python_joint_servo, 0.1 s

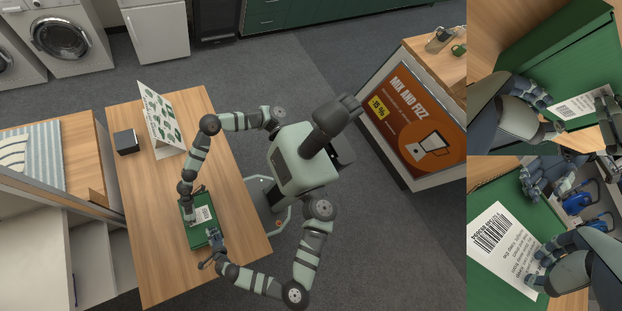R joints 101 8 45 75 10 -22 -91, 536 35 93, 7 0 -100, 8 100 0, 21, tips 12 23 105, 19 57 105, 3 56 105, -11 56 102. L joints 87 53 69 95 32 -33 73, 477 124 116, 21 -97 -12, 34 -4 94, 27, tips 13 -20 104, 18 -59 105, 3 -59 106, -11 -59 102. Torso joints 772. Base. Camera 494 227 1197, -21 -36 -91, -94 32 9
right.servo_j([1.766, 0.141, 0.794, 1.310, 0.174, -0.391, -1.590])
right.gripper.move(0.021)
right.move_thumb(0.012, 0.023, 0.105)
right.move_index(0.019, 0.057, 0.105)
right.move_middle(0.003, 0.056, 0.105)
right.move_ring(-0.011, 0.056, 0.102)
left.servo_j([1.518, 0.931, 1.196, 1.663, 0.567, -0.569, 1.279])
left.gripper.move(0.027)
left.move_thumb(0.013, -0.020, 0.104)
left.move_index(0.018, -0.059, 0.105)
left.move_middle(0.003, -0.059, 0.106)
left.move_ring(-0.011, -0.059, 0.102)
torso.move(0.772)
base.move(0.000, 0.000, 0.000)

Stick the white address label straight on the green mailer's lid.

right.servo_j([1.753, 0.132, 0.784, 1.287, 0.179, -0.388, -1.594])
right.gripper.move(0.022)
right.move_thumb(0.012, 0.022, 0.105)
right.move_index(0.015, 0.057, 0.105)
right.move_middle(0.003, 0.057, 0.105)
right.move_ring(-0.011, 0.057, 0.102)
left.servo_j([1.500, 0.927, 1.193, 1.650, 0.552, -0.571, 1.269])
left.gripper.move(0.031)
left.move_thumb(0.013, -0.019, 0.104)
left.move_middle(0.004, -0.068, 0.105)
left.move_ring(-0.011, -0.060, 0.102)
torso.move(0.771)
